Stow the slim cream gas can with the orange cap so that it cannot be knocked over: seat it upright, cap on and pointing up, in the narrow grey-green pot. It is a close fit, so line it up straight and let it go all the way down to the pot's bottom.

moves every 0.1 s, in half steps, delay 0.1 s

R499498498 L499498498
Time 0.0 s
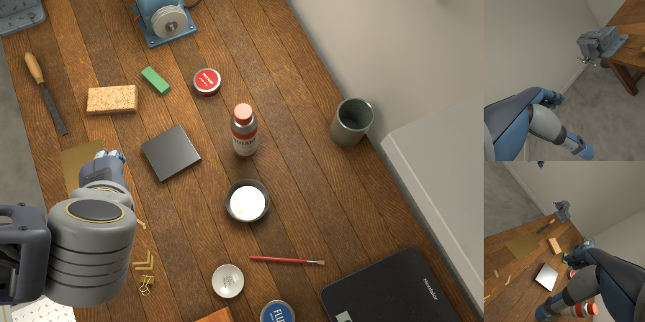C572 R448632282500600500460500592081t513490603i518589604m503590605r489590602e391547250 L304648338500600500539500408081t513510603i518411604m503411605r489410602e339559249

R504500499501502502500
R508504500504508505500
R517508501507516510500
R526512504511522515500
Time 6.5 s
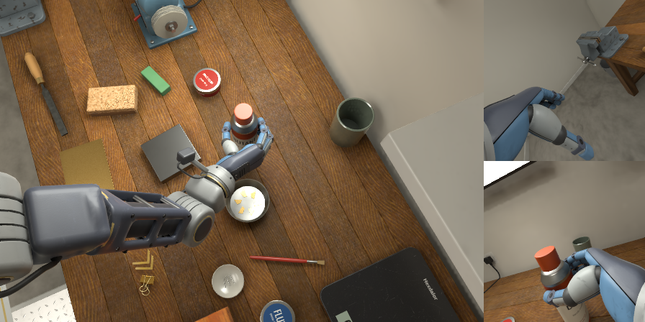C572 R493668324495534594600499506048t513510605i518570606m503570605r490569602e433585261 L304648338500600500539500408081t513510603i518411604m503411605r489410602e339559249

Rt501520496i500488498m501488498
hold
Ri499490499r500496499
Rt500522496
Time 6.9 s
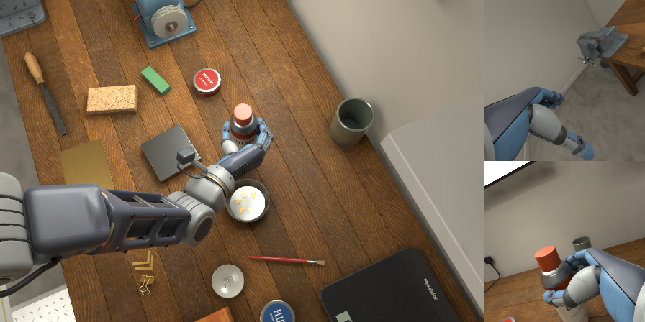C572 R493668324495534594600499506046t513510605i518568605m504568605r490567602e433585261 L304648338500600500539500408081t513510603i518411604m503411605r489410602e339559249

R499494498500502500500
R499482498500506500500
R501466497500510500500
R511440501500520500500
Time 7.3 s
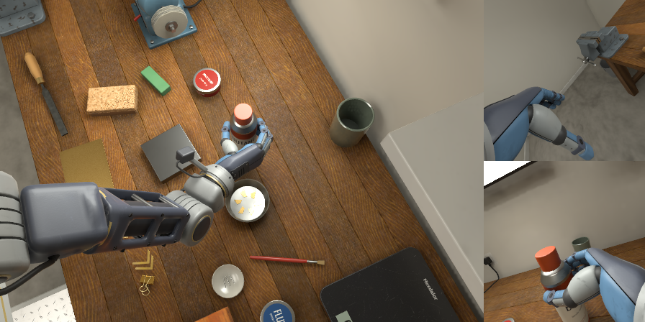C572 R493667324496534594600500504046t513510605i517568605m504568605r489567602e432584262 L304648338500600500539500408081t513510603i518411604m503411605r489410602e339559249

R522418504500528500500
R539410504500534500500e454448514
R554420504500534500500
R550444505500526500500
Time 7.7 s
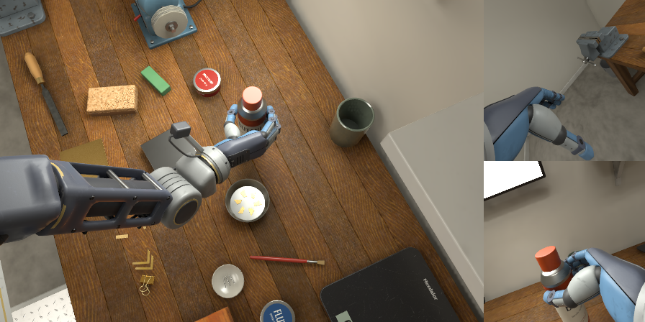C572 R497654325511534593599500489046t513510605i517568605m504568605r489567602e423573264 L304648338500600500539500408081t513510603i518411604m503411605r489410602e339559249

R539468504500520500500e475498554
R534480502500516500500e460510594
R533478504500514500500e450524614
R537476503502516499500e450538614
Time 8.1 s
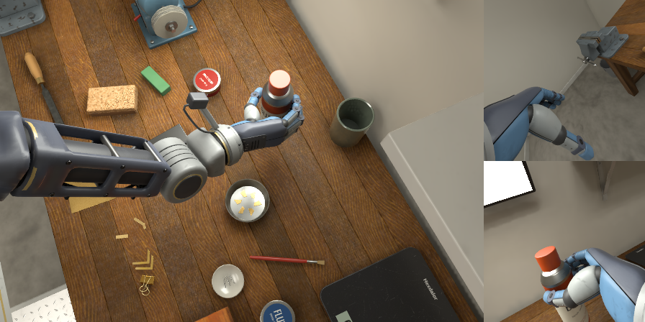C572 R507644326528535590596500470046t513510605i517568605m504568605r489567602e416572276 L304648338500600500539500408081t513510603i518411604m503411605r489410602e339559249

R546474507502520499500e454558613
R555474510499522498500e463574604
R560476511499524498500e479578580
R574482510500528500500e501584558
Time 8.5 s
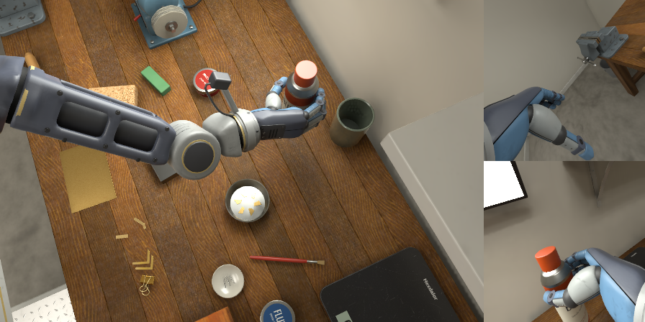C572 R519639328541534585590500457046t513510605i517568605m504568605r489567602e407583299 L304648338500600500539500408081t513510603i518411604m503411605r489410602e339559249

R590490514500534500500e525588534
R593498515499536498500e542588512
R590508512502534499500e556588491
R569512506502526499500
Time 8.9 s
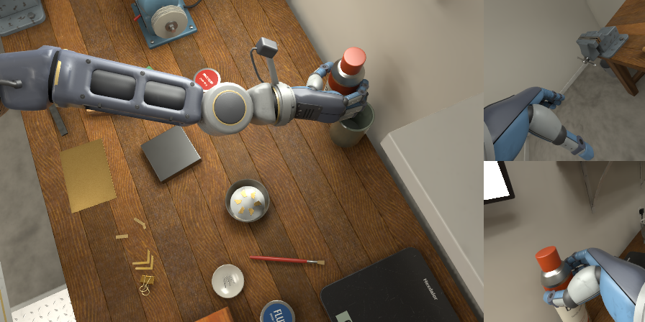C572 R537637331559535573578499438046t513510605i517568605m504568605r489567602e411600306 L304648338500600500539500408081t513510603i518411604m503411605r489410602e339559249

R544510501500518500500
R521504500500510500500
hold
hold
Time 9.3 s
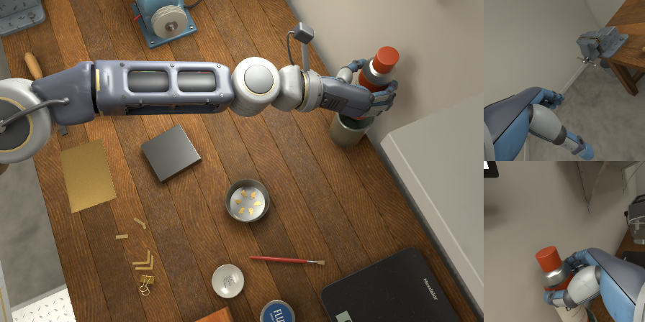C572 R548639333568534564569500427046t513510605i517568605m504568605r489567602e420610302 L304648338500600500539500408081t513510603i518411604m503411605r489410602e339559249

L499498496
hold
Rt499522496i501490499m500490498r501497500
R499496496
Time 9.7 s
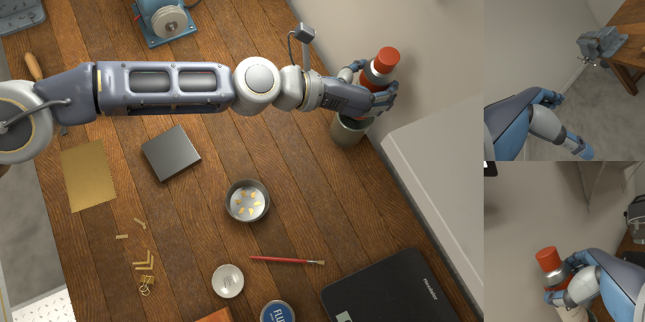C572 R548639333569534564568499427046t513510605i517568605m504568605r489567602e420611302 L304648338500600500539500408081t513510603i518411604m503411605r489410602e339559249

R498496494
hold
hold
hold
R499506498499500503500
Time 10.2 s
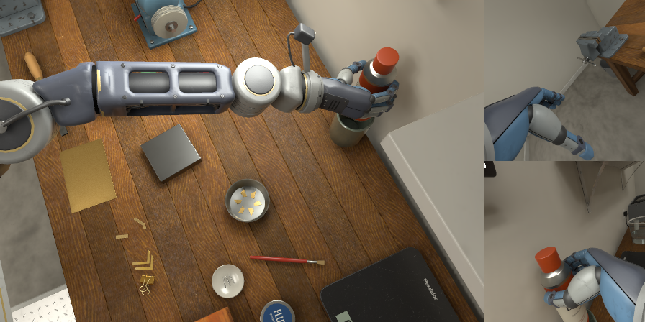C572 R548639332569534564568499427046t512509604i518568605m503568605r490567602e420610302 L304648338500600500539500408081t513510603i518411604m503411605r489410602e339559249

R500516500
R501526497499500503500
R499538498t502522496
R499548496
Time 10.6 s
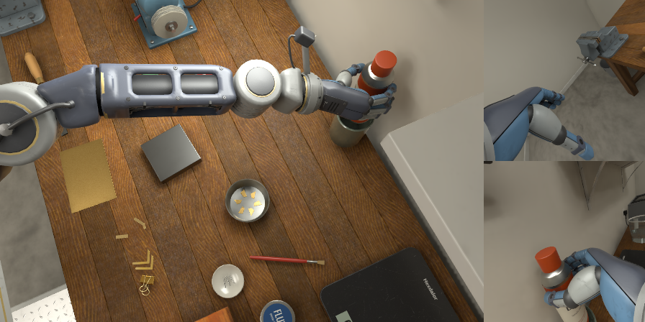C572 R548643333568536564568500427046t512509604i518568605m503568605r490567602e421612302 L304648338500600500539500408081t513510603i518411604m503411605r489410602e339559249

R499552498
R499556498
R499554498
R499546498
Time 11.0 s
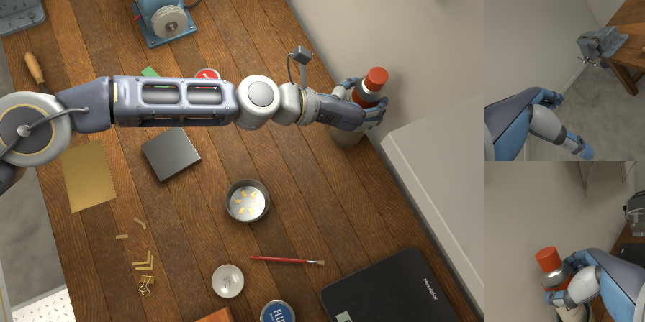C572 R548655333568536564568500427046t513509604i518568605m503568605r490567602e421621304 L304648338500600500539500408081t513510603i518411604m503411605r489410602e339559249

R499536496
R499526496
R497518499
R499510498
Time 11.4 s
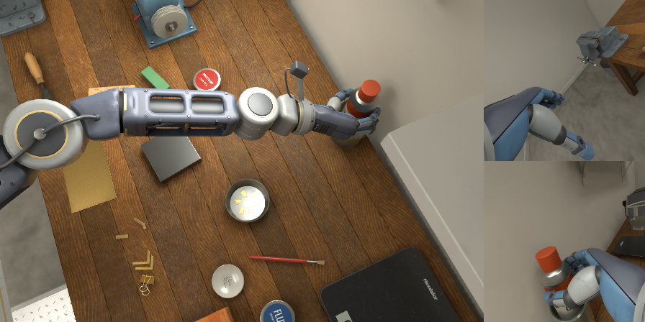C572 R548664333568536564568500427046t513509604i518568605m503568605r490567602e421629304 L304648338500600500539500408081t513510603i518411604m503411605r489410602e339559249

R499508498
hold
R499498496
hold
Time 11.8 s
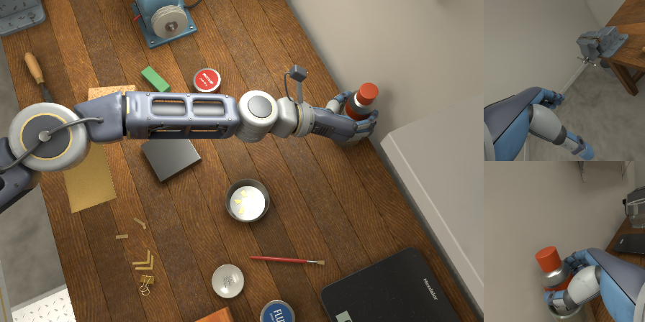C572 R548666333568536564568500427046t513509604i518568605m503568605r490567602e422631304 L304648338500600500539500408081t513510603i518411604m503411605r489410602e339559249

hold
Rt501517498i499493500m500492499r500498500
Rt500506500i500498500m500497500r500499500
Rt500499500i500501500m500501500r500501500
Rt500497500i500503500m500503500r500503500
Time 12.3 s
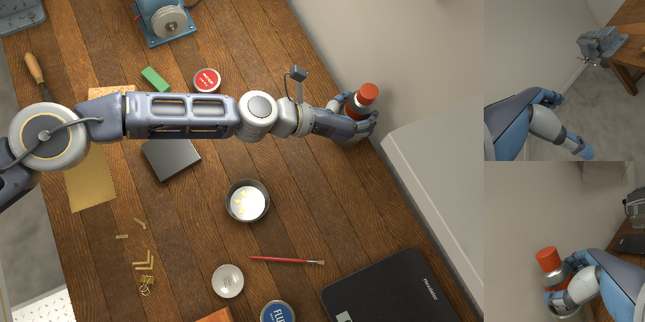C572 R548666333568536564568500427047t513508605i518569605m503569605r490567602e421631304 L304648338500600500539500408081t513510603i518411604m503411605r489410602e339559249

Rt500496500i500505500m500505500r500506500
Rt500496500i500505500m500505500r500506500
Ri500503500m500503500
Rt500499500
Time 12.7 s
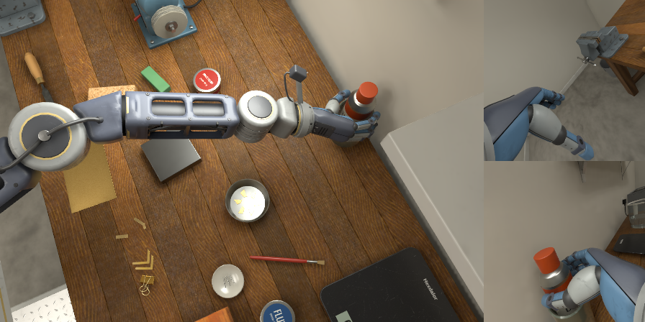C572 R548666333568536564568500427057t513504605i518574605m503574605r490573602e421631304 L304648338500600500539500408081t513510603i518411604m503411605r489410602e339559249

R499498496t500495500i500506500m500506500r500507500
R493498490t500486499i500513500m500516500r500516500
R482496483i500513500
R465488467i500509498
R451480450e438500551 Le500500500
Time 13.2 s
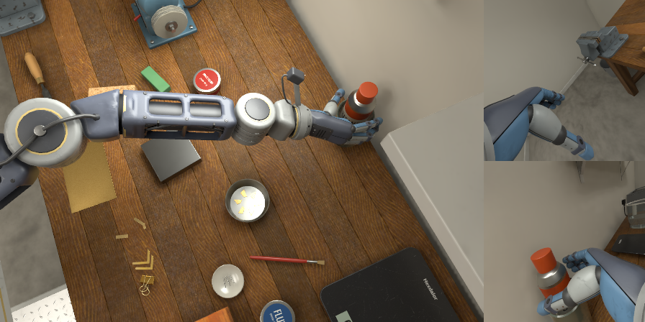C572 R547666331568536564569500427081t513493604i518586605m503587606r490587602e419631306 L304648338500600500539500408081t513510603i518411604m503411605r489410602e339559249

R442466441r500501500e433506553
R437456438e433514546
R443448445e442498535
R454448454e462484525
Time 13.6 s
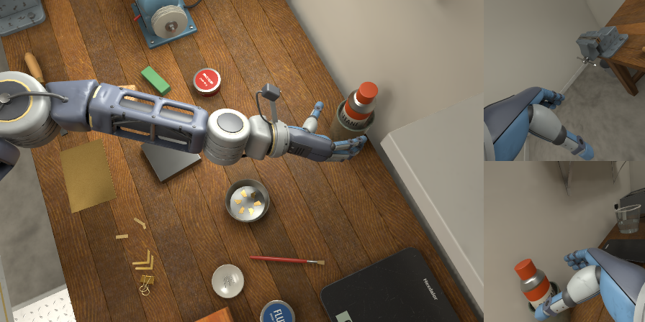C572 R535660320568536564569500427081t513490603i518589604m503590605r490590602e405632317 L304648338500600500539500408081t513510603i518411604m503411605r489410602e339560248

R471458467
R483474480
R493486490
hold
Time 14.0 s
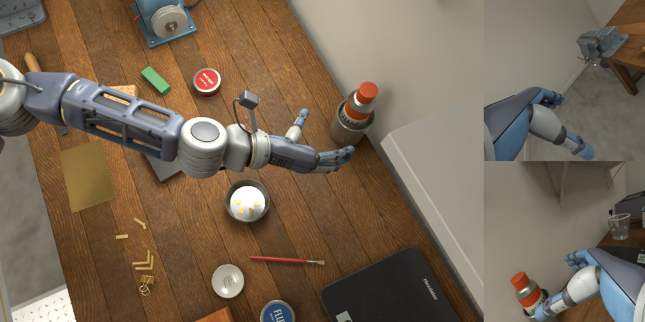C572 R528652313568536564568500427081t513490603i518589604m503590605r490590602e399629320 L304648338500600500539500408081t513510603i518411604m503411605r489410602e339559249

hold
hold
R499498498
hold
R500498500
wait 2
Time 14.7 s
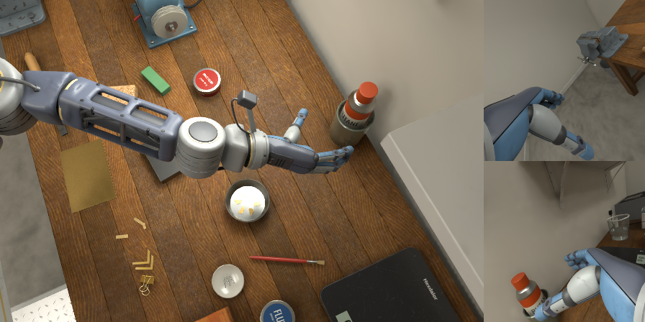C572 R527651313568536564568500427081t513490603i518589604m503590605r490590602e399628321 L304648338500600500539500408081t513510603i518411604m503411605r489410602e339559249

hold
hold
hold
hold
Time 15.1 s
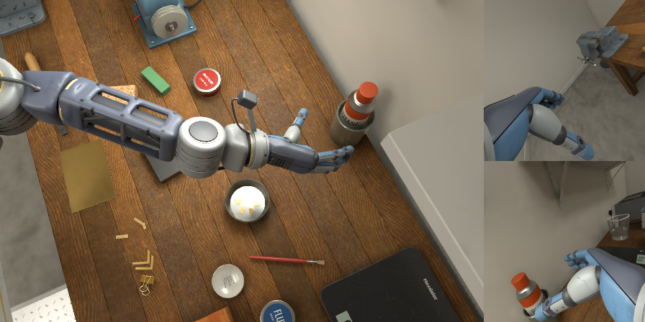C572 R527651313568536564568500427081t513490603i518589604m503590605r490590602e399628321 L304648338500600500539500408081t513510603i518411604m503411605r489410602e339559249

hold
hold
hold
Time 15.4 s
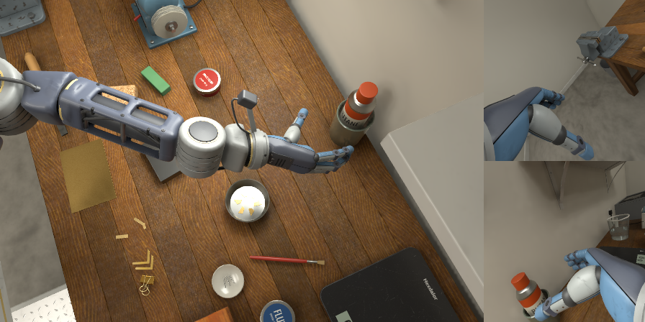C572 R527651313568536564568500427081t513490603i518589604m503590605r490590602e399628321 L304648338500600500539500408081t513510603i518411604m503411605r489410602e339559249

hold
hold
hold
hold
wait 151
done
